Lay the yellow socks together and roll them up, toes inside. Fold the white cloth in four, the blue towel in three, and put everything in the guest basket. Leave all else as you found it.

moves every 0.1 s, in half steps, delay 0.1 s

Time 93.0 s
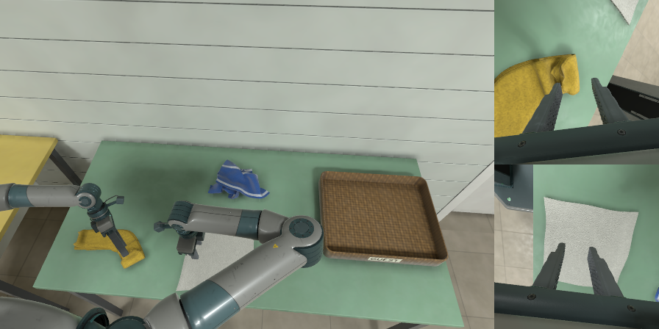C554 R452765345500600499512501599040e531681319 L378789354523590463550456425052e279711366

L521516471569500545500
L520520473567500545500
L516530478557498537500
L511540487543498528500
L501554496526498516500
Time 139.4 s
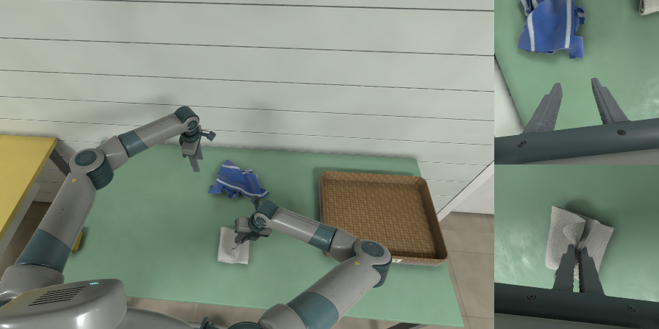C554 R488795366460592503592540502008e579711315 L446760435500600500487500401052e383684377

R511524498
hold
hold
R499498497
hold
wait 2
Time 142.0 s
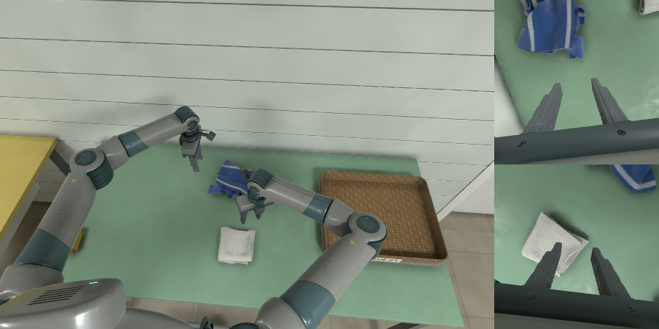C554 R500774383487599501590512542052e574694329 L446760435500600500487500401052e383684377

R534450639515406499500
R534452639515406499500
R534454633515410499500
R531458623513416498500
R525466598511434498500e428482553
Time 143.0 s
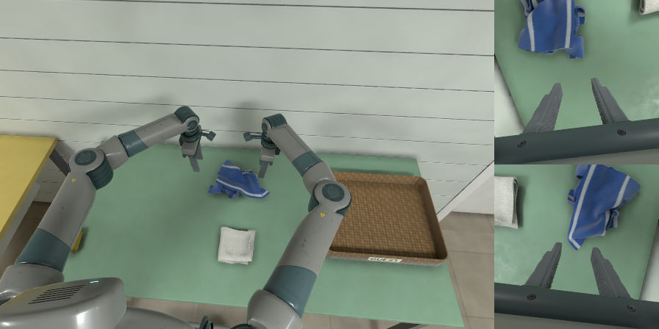C554 R511760427486599501512501599052e553686347 L446760435500600500487500401052e383684377

hold
R501514498503488499483 L507508492515502495488
R505530498505474498500 L517518487529506489500
R508552496506460494500 L529530478546510484500
R510564497509450493500 L537536473556514479500
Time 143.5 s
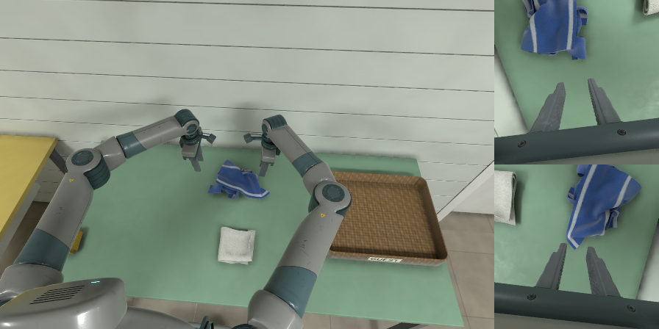C554 R512762428487599501506499600035e553687347 L447761435502600506486507401040e379684377

R514572496509444493500 L543542468563516478500e425534490
R516574497509442493500 L547544468565516478500e445540489
R516574497509442493500 L550544467565516478500e462554487
R514574496508442490500 L550544467564516480500
R514574496508444490500 L547542468566514481500
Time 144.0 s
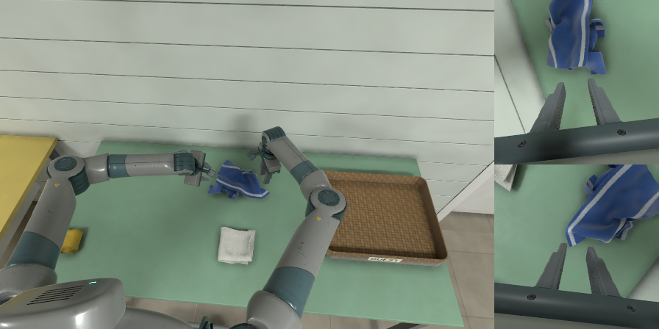C554 R515776427491600503467494594035e552694347 L456770429518586547480550416040e364691375

R511570498507448492500 L547542470567514483500
R511566498505454493500 L546544472569512484500
R509558499504464495500 L545546480562510486500e527624459
R503548499 L538550494546506491500
R500540500e476520507 L527548514528502493500
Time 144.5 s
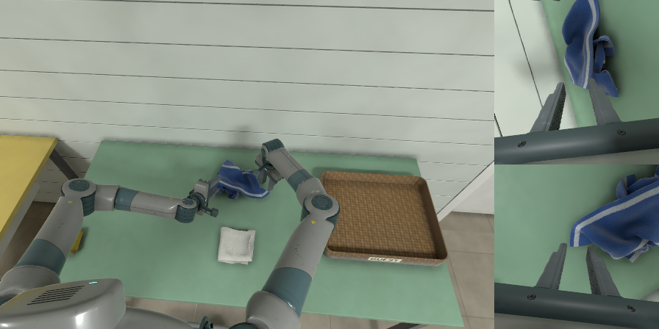C554 R518792427495600504435494576035e549701346 L466780423533553578482585450040e364715368

R498536499 L520546528
R498534499 L515538535
R496532499 L514528539502500501500
R496532499 L515522537
R496532499 L514518539
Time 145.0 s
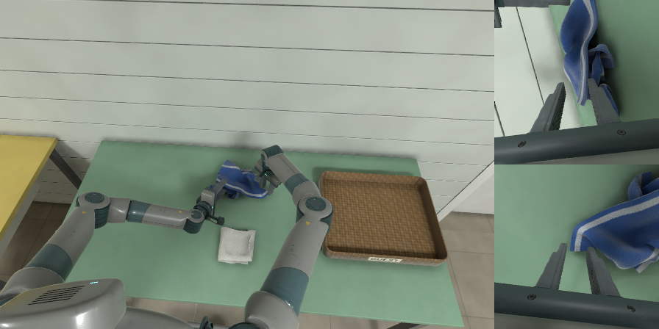C554 R518800428496600504432494573035e545705347 L471790429535542584484591461040e371725364

R498530499 L513516534
R498524499 L511512529
R499516497 L506508519
R497508497
hold
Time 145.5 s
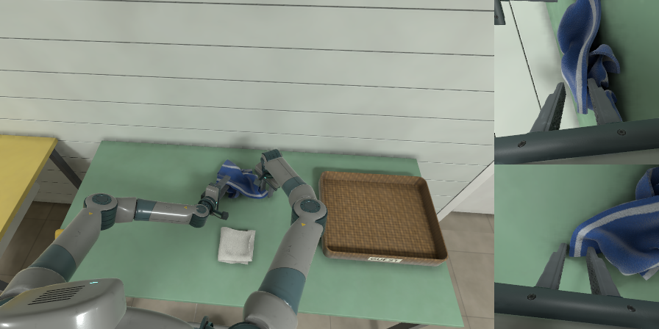C554 R518806428496600504432494573035e542709347 L474793436535542584484591461040e376726364

hold
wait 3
L497498501
hold
hold
hold
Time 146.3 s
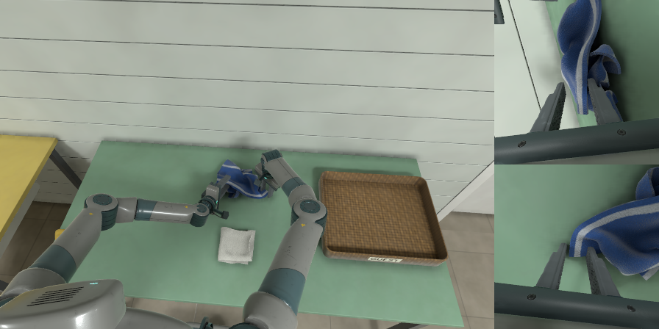C554 R518806428495600505432493573035e542709347 L474794437535542584484591461040e376726364

R496504499501500498465 L496496499500500500460
R496504501 L498494499
R494504500 L498490499
R494506500498500499500 L498488499e502490505
R492506504 L498488499e502488507
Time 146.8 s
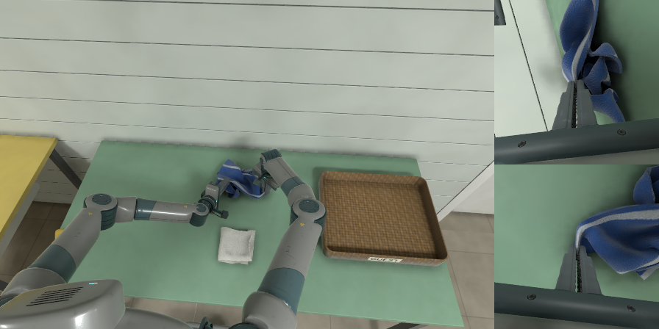C554 R517806429496600505432493573004e542709348 L474793437535542584484591461004e376726364

R490502505 L498486499
R489488500 L496478499495500502500
R488468498 L494466498490500505500
R490442492 L492452499483500507500
R491424490e521456507 L488446498478500507500
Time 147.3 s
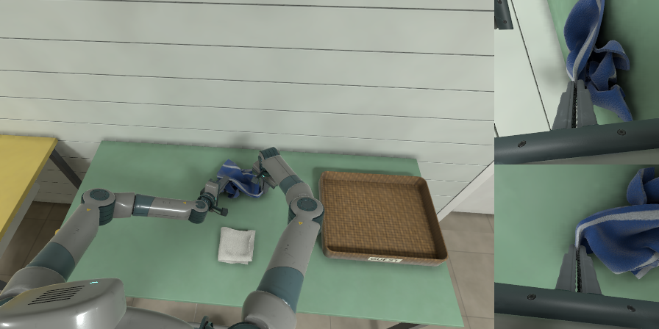C554 R515804430496600505432494573004e540709348 L473789437534545582482589458004e375722366

R491422488498500499500e517456506 L488448498480500508500
R491436490 L488456498483500507500
R494458494498500499500 L492472497488500504500
hold
hold
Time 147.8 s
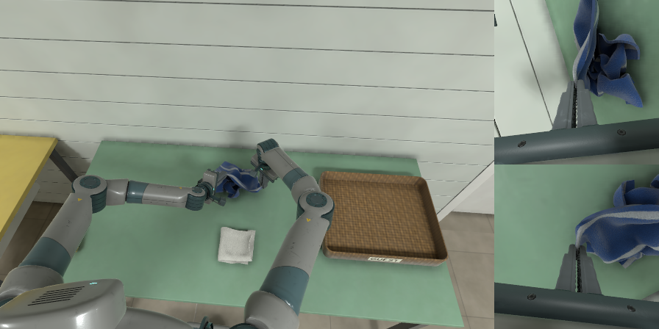C554 R514791428496600504432494573004e546701348 L471780437532556576479583448003e372710371

hold
hold
R494482498501506498500 L492490499494498504500
R487462500503514499500 L487478502489494507500
R480428503503530497500 L475456506479488512500e512432519
R472400507505542498500 L466436507471484517500e519410524
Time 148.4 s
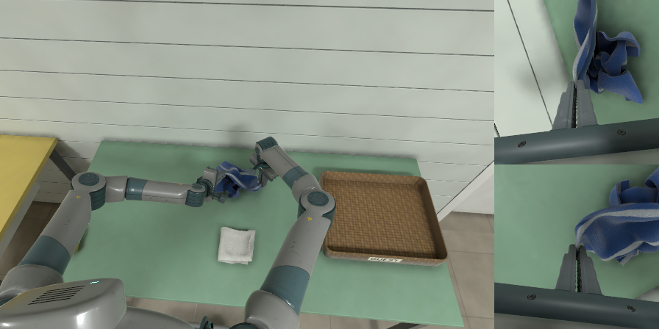C554 R513788429497600505436494576004e546699348 L470778437529560575478580444003e372707372

R462374512507552498500 L452418509465480522500e515388524
R451362512509554499500 L442408509463478521500e516392521
R440362515511552500500 L428398513464480517500e493394514
R429366520511546500500 L416392515468482512500
R420376523512538502500e454436528 L402388519472486507500
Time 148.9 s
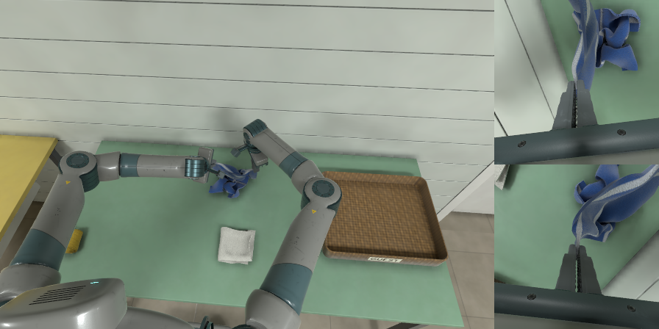C554 R504762432501599512466489594004e547686350 L459761440511578561478562425003e373686376

R412380526514532503500e448440526 L393386522476490502500
R408384527516528503500 L388386524479492499500
R408386527518528504500 L388386524480492497500
R410386528518528504500 L388388524480492497500
R410386528518526504500 L390386525481492500500
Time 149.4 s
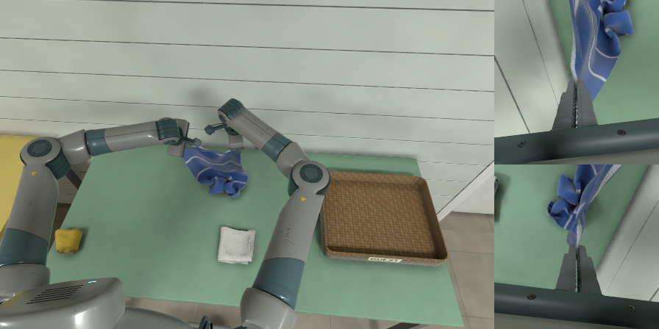C554 R486737438503598522489479597004e538673355 L437737445506587548483548414003e359669375

R412386528517526506500e422442523 L390386523481492500500
R414388527515524505500e417438519 L395386522481492500500
R424388524515522505500 L406386520485492499500
R435388517513516505500 L421388514489494500500
R451390512511512504500 L442390509496496501500e494450487
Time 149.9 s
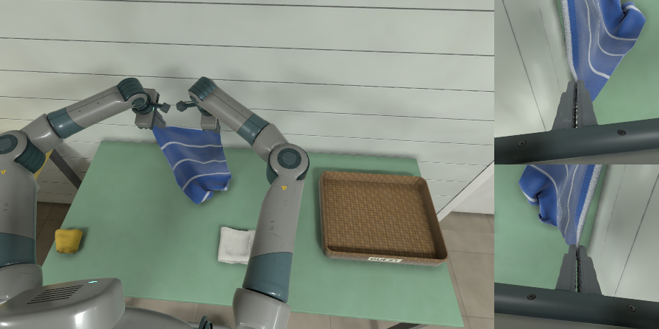C554 R468714444504595531506468595004e524661359 L415714451505593537488537408003e347658371

R468392508510506501500 L458394506e498450487
R479400505 L471398505502498501500e504452489
R484410503 L478410503e508460490
R489428502504502499500 L485430501502498501500
R494450500 L489450500
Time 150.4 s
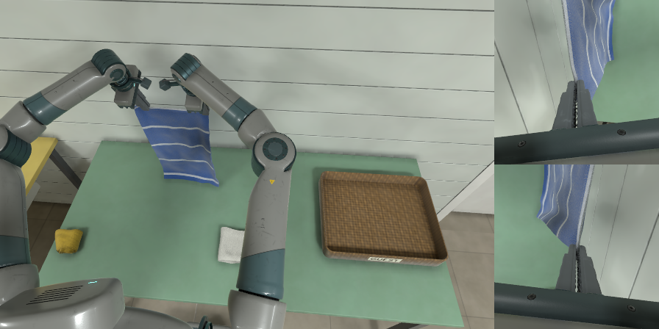C554 R461693446504593536510464593004e514649359 L407693453505593536489537408003e345647368

R498470499 L494470500502498501500
R501486498502500501500
R503494497
L501498496
hold
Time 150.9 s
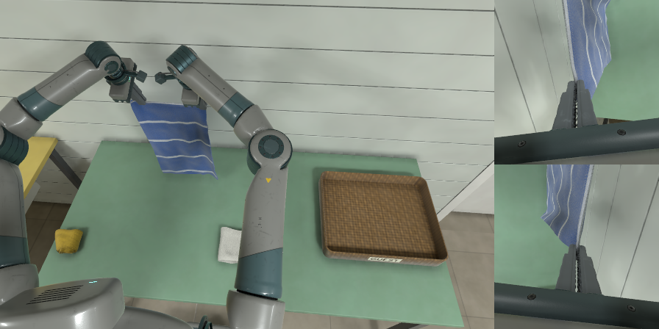C554 R460688447504593537510463592004e511646359 L405688453505593537490538408003e345644367

hold
hold
hold
hold
hold
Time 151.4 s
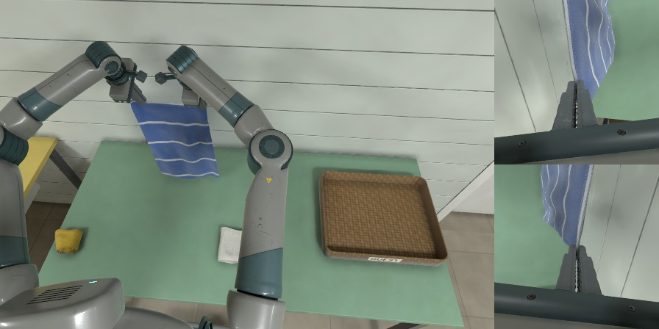C554 R460688447504593537510463592004e512646359 L405688453505593537490538408003e345644367

hold
hold
hold
hold
hold
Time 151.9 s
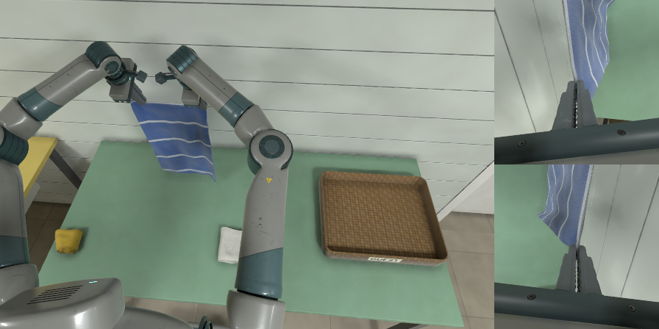C554 R460688447504593537510463592004e512646359 L405688453505593537490538408003e345644367

hold
hold
hold
hold
R501508485 L499508485
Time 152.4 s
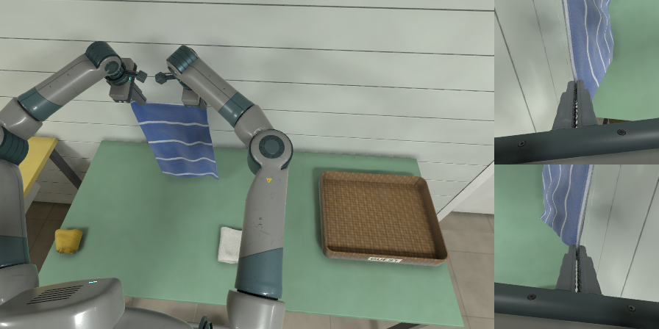C554 R460688447504593537510463592004e512646359 L405688453505593537490538408003e345644367

R500522470498500499500 L498522470497500501500
R497542448 L495542447
R495560430496500501500e545526499 L495558430495500502500
R493574413493502502500e554532496 L491572412493500502500
R491580399490502503500e552538497 L491578399489500500500
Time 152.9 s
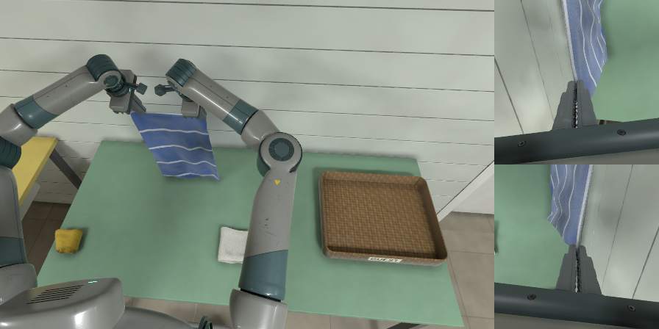C554 R459696439505593536510463593004e517649358 L405696445504593536489537408003e339647366

R491582387487500502500 L489584386487500502500
R491586376485500501500 L488588377485500501500e447534481
R489588369483500500500 L486590370482500502500e448532479
R488592366482500502500 L486590366482500502500
R488590364482500502500 L487590364480500502500
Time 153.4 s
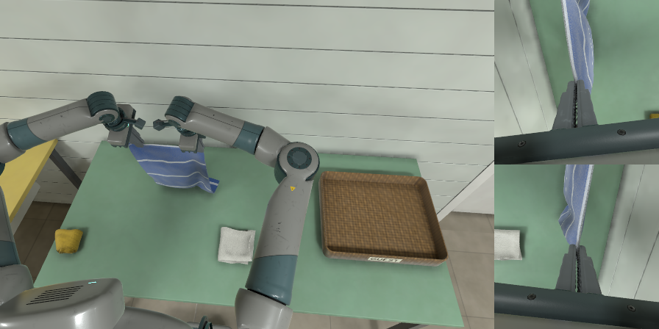C554 R456714415504596529510471595004e529657357 L402714421504596529489529405003e326653361

R488592364482500502500 L487590364482500502500
R488590364482502502500 L488590364480500502500
R488592364480502502500e513554500 L487590364482500502500e469540485
R488590364480500502500 L487590364480500503500e472542488
R488588366478500501500 L486588366480500503500e478542490
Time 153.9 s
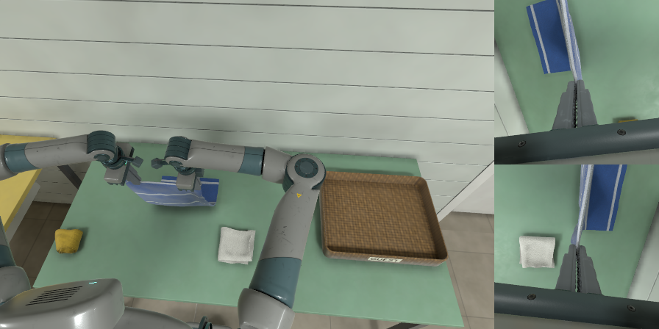C554 R453733388502598518511482598004e534668357 L399733394503598518489518402003e317662357

R489586369476500502500 L487584368478500503500e480546491
R488582371473500503500 L488582371475500504500e487544493
R490580373471500503500 L488580373471500505500e489544496
R489576375470500502500 L489576375469500504500e494546498
R489574375470500502500 L489572375469500504500e494544498
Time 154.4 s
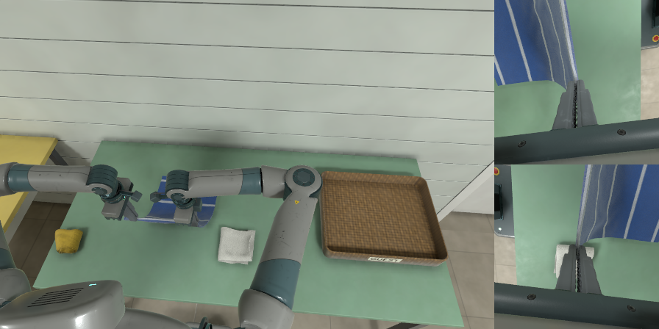C554 R450751362500600502511498599004e535680356 L396751368501600502489502401003e313671355

R488576373469500504500 L487576375469500504500
R490574373469500504500 L487576375469500504500
R490572378469500504500 L489574380469500504500
R492568397471500503500 L492568397471500505500
R494562426476500502500 L494560428475500504500
